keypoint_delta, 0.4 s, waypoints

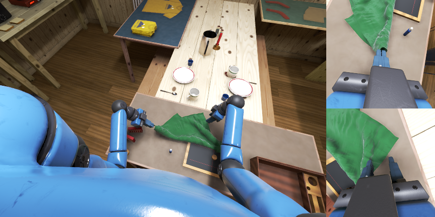R 294 770 393, -25 96 12, 56 4 83, 42. L -72 757 338, 66 75 -11, -16 0 -99, 1. Base. Camera 867, 0 86 51, 100 0 0

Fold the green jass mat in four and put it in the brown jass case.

R464531570526508485532507482 L500499500501501504499501495 B500500500
